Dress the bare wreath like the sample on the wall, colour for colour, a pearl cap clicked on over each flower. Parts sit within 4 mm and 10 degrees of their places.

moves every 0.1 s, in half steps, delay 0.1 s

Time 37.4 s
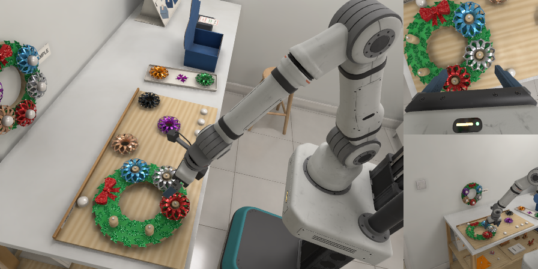C546 R506677372468594514540500592106e583551377

R487498611502512501500
R487500611502510501500
R487500611502510501500
R487498611502510501500
R487498611502510501500
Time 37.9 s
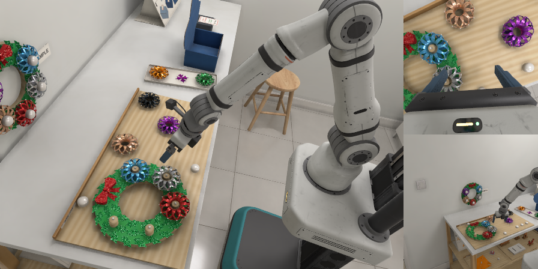C546 R502677402469594517549500587106e581552390

R487500611502510501500
R487502609500510500500
R486508606500508500500
R487524600502506501500
R488540586502506501500
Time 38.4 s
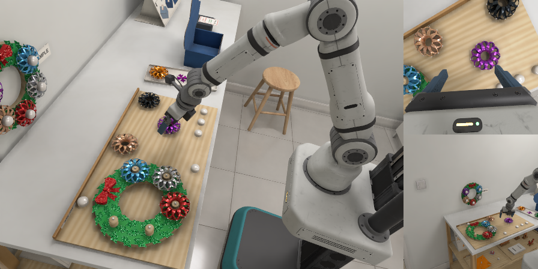C546 R498679431470594519556501583106e576557403

R494544554
R498538521
R499520504
hold
hold
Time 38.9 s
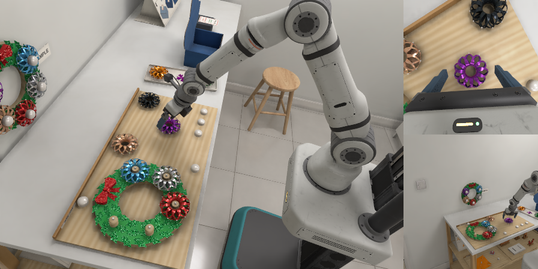C546 R497688441471593520557500582106e571562408

hold
hold
hold
R501518498
R501536496
R501542498
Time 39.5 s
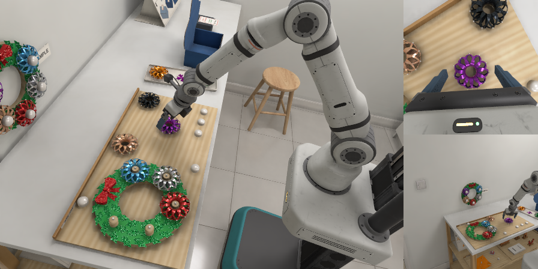C546 R497690441470593521557500582106e569564409

R500534500
R500518500
hold
hold
R500498500500500500471
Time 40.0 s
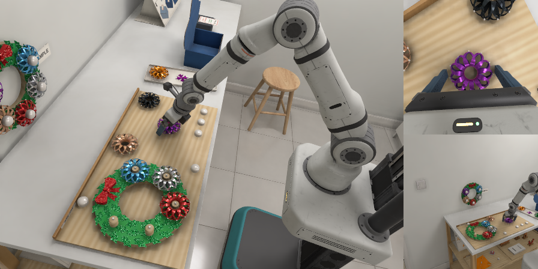C546 R497696440471593520557500582106e567566409

hold
hold
hold
hold
hold
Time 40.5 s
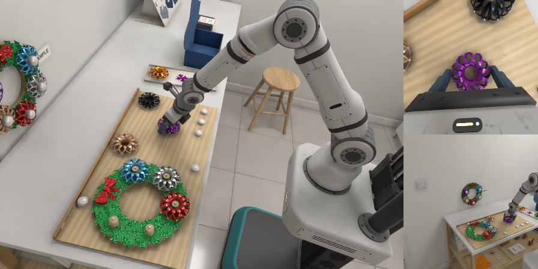C546 R497696440471593520557500582083e567566409

hold
hold
hold
R502482501
R501462496
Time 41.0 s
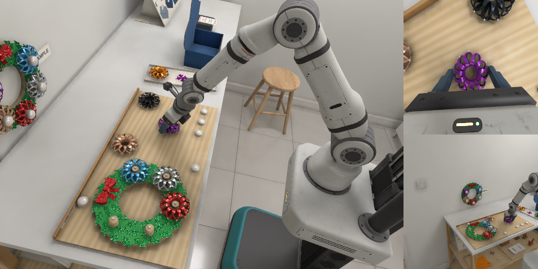C546 R497695440471593520558500582078e567565409

R495438479500496500500
R487426456500492500500
R479438427500486500500
R473462404500482500500
R467484393500480500500
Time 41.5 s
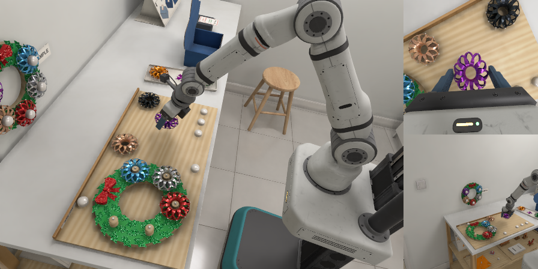C546 R494680429469593518551500586078e574558403

R466494390500480500500
R468500389500478500500
R468500389500478500500
R468500391500480500500
R468500391498480499500
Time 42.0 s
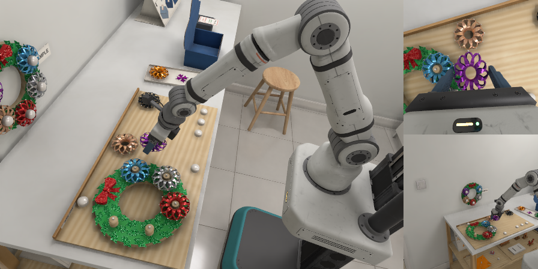C546 R484679396466593512532499595078e571559387

R468500389498480499500
R468500389499482502500
R468500389499482502500
R468500391498482499500
R468500391498482499500
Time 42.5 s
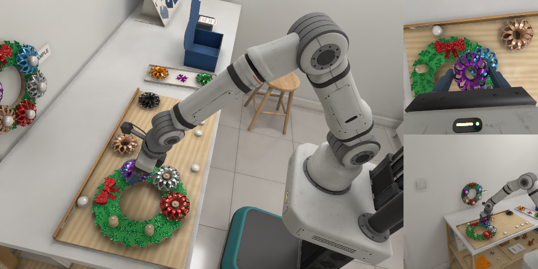C546 R475679367465593506515499599078e566564374

R468500391500482500500
R470500391499484502500
R473504399499486502500
R480508425500488500500
R486510454498492499500
